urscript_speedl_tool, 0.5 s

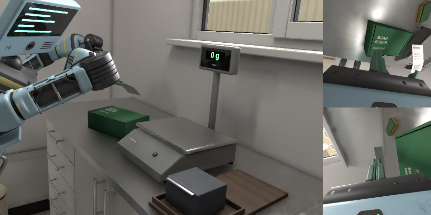R -168 227 1269, 75 37 54, -23 92 -31, 0. L -273 265 1431, 26 91 -33, 75 -40 -52, 0. Base. Camera 464, 1 25 97, 100 -5 0

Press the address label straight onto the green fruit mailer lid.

speedl(in_tool([-0.023, 0.109, 0.064, 0.00, 0.00, 0.00]), a=5) # right
rq_move(255) # right
speedl(in_tool([0.003, 0.011, 0.008, 0.00, 0.00, 0.00]), a=5) # left
rq_move(255) # left
set_base([0.000, 0.000, 0.000])
